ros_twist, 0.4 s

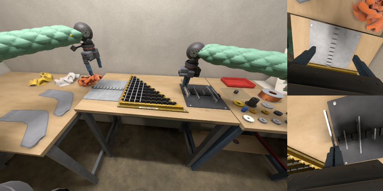R 705 -201 72, 1 0 -100, 0 -100 0, 3. L 715 392 148, 0 0 -100, 100 0 0, 110. Base. Head 6 39. Camera 146 10 415, 77 8 -63, 11 -99 0

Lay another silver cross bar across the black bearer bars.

right_twist: {linear: {x: -0.047, y: 0.225, z: 0.011}, angular: {x: 0.00, y: 0.00, z: 0.00}}
right_gripper: {position: 0.000}
left_twist: {linear: {x: 0.001, y: 0.002, z: -0.002}, angular: {x: 0.00, y: 0.00, z: 0.00}}
left_gripper: {position: 0.110}
cmd_vel: {linear: {x: 0.000, y: 0.000}, angular: {z: 0.000}}
head: {pan: 0.00, tilt: 0.00}
